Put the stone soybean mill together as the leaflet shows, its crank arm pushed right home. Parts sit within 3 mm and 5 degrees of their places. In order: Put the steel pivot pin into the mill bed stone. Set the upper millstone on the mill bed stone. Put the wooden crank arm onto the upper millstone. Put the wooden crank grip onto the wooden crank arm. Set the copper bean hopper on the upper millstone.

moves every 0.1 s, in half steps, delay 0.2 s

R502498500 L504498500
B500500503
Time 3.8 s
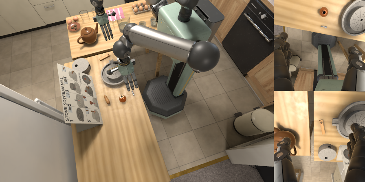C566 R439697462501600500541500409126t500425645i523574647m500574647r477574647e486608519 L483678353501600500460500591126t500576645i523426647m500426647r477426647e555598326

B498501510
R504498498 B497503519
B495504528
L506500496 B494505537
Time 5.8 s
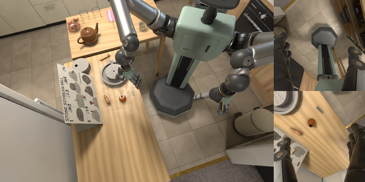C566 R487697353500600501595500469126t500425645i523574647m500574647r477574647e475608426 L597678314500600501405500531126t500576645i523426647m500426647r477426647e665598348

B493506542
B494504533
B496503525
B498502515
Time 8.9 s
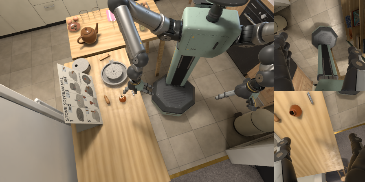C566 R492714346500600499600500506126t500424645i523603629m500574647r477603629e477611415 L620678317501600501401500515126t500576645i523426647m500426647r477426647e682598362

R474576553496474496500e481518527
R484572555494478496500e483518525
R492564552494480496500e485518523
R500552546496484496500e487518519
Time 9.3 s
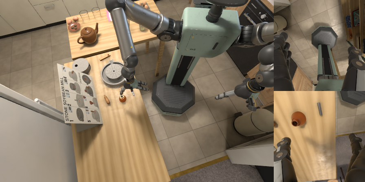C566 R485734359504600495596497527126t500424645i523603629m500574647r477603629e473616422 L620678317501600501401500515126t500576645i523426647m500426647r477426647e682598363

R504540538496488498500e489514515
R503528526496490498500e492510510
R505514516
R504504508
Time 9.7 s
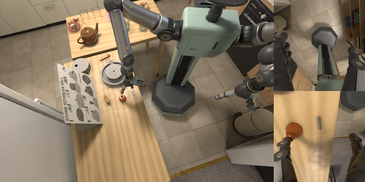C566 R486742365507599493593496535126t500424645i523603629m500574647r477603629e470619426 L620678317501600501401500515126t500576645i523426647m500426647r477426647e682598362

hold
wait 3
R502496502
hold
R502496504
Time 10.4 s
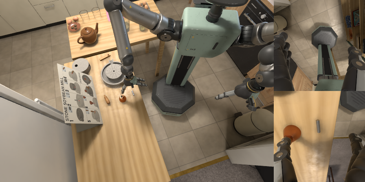C566 R486743366507599493593496536126t500424645i523603629m500574647r477603629e470619427 L620678317501600501401500515126t500576645i523426647m500426647r477426647e682598363

hold
hold
hold
R504500502t500503500m500497500
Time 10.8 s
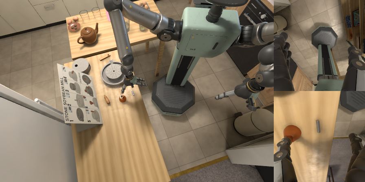C566 R486742366507599493593496536126t500425645i523603629m500574647r477603629e470619427 L620678317501600501401500515126t500576645i523426647m500426647r477426647e682598363

R504502500t500507500m500494500
R502504502t500509500m500491500
R500504502t500510500m500490500
R502504502t500509500m500490500
R502504502t500508500m500490500
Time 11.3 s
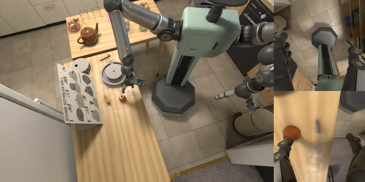C566 R486744366507599493593496536109t500435645i523603629m500562647r477603629e470620426 L620678317501600501401500515126t500576645i523426647m500426647r477426647e682598363

R502504502t500507499m500489499
R502502502t500506499m500489499
R502502502t500506499m500489499
R502504502t500507500m500490495
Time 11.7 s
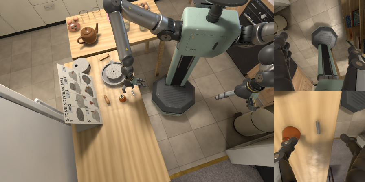C566 R486745366507599493593496536088t500443645i523603629m500549646r477603629e469621426 L620678317501600501401500515126t500576645i523426647m500426647r477426647e682598363

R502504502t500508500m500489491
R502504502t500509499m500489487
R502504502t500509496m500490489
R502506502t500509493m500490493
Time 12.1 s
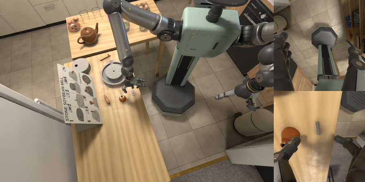C566 R486746366507599493593496536068t500450645i523603629m500536637r477603629e469622425 L620678317501600501401500515126t500576645i523426647m500426647r477426647e682598363

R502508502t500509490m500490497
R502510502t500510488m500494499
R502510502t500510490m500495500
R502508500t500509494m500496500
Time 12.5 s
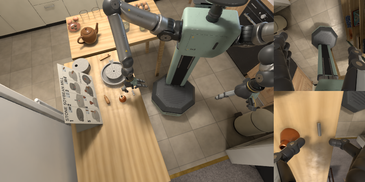C566 R486748366507599493593496536044t500463635i523603629m500525631r477603629e468623424 L620678317501600501401500515126t500576645i523426647m500426647r477426647e682598363

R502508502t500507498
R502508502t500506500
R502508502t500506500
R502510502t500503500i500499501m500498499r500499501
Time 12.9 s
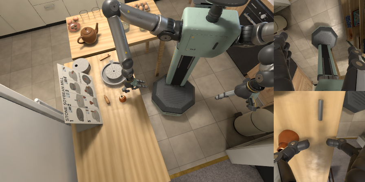C566 R486751366507599493593496536031t500472629i523603629m500521631r477603629e467625423 L620678317501600501401500515126t500576645i523426647m500426647r477426647e682598363

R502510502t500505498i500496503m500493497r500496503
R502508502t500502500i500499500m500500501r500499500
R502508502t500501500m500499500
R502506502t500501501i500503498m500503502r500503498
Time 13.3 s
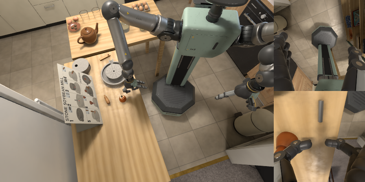C566 R486753366507599493593496536023t500477628i523600630m500518630r477600630e466627422 L620678317501600501401500515126t500576645i523426647m500426647r477426647e682598363

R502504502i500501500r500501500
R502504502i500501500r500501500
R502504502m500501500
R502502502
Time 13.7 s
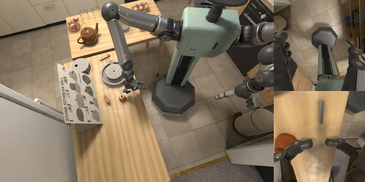C566 R486755366507599493593496536024t500477629i523603629m500520631r477603629e465628422 L620678317501600501401500515126t500576645i523426647m500426647r477426647e682598363

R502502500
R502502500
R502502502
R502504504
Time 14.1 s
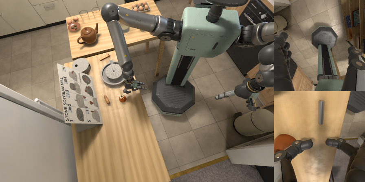C566 R486756366507599493593496536025t500478629i523602630m500520631r477602630e465629421 L620678317501600501401500515126t500576645i523426647m500426647r477426647e682598363

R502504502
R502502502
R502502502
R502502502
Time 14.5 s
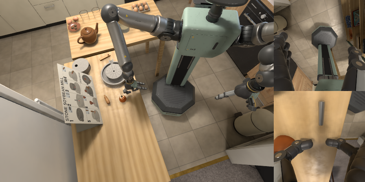C566 R486757366507599493593496536025t500478629i523602630m500520631r477602630e464630421 L620678317501600501401500515126t500576645i523426647m500426647r477426647e682598363

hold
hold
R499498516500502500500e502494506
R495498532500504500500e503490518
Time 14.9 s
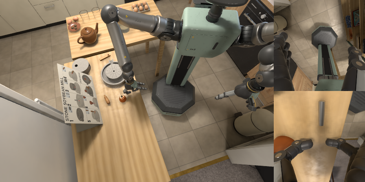C566 R486758366507599493593496536025t500478629i523602630m500520631r477602630e464630421 L620678317501600501401500515126t500576645i523426647m500426647r477426647e682598363

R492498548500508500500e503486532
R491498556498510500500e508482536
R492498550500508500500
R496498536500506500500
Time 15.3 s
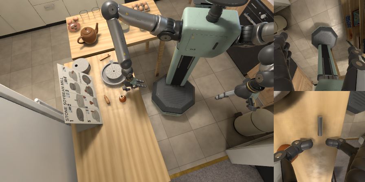C566 R484758377507599492595496530025t500478629i523602630m500520631r477602630e465627427 L620678318501600501401500515126t500576645i523426647m500426647r477426647e682598362

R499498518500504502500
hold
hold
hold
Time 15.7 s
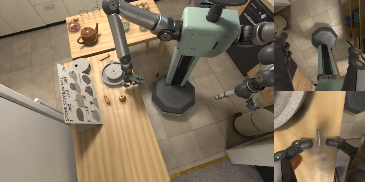C566 R483758380506599492596496528025t500478629i523602630m500520631r477602630e466625430 L620678317501600501401500515126t500576645i523426647m500426647r477426647e682598362

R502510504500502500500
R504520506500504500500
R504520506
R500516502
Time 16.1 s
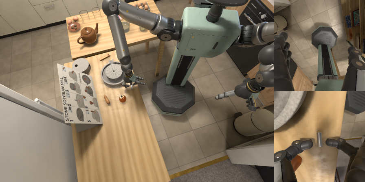C566 R483760380506599492596496526025t500478629i523602630m500520631r477602630e465627429 L620678318501600501401500515126t500576645i523426647m500426647r477426647e682598362

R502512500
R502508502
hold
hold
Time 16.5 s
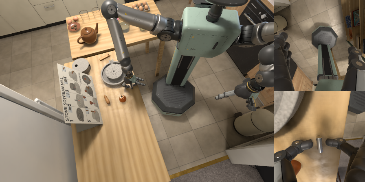C566 R483763380506599492597497526024t500478628i523602630m500520630r477602630e464630429 L620678317501600501401500515126t500576645i523426647m500426647r477426647e682598362

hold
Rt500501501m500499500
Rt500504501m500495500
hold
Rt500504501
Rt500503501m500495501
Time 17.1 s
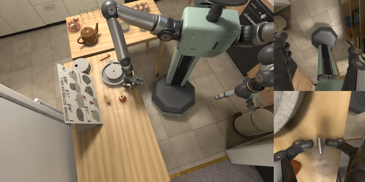C566 R483763380506599492597497526018t500481628i523602630m500517630r477602630e464630429 L620678317501600501401500515126t500576645i523426647m500426647r477426647e682598362

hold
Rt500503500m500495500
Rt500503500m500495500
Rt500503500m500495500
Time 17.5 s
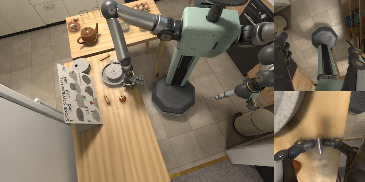C566 R483763380506599492597497526011t500483628i523602630m500512631r477602630e464630429 L620678317501600501401500515126t500576645i523426647m500426647r477426647e682598362

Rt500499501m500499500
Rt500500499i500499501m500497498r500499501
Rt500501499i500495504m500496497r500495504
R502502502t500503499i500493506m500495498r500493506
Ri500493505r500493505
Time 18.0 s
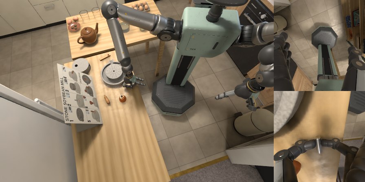C566 R483763380506599492596497526008t500484628i523601631m500510630r477601631e464630429 L620678317501600501401500515126t500576645i523426647m500426647r477426647e682598362

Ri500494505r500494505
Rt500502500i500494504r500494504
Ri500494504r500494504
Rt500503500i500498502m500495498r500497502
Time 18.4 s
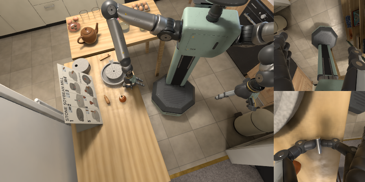C566 R483763380506599492597497526007t500485628i523591638m500509630r477591638e464630429 L620678317501600501401500515126t500576645i523426647m500426647r477426647e682598362

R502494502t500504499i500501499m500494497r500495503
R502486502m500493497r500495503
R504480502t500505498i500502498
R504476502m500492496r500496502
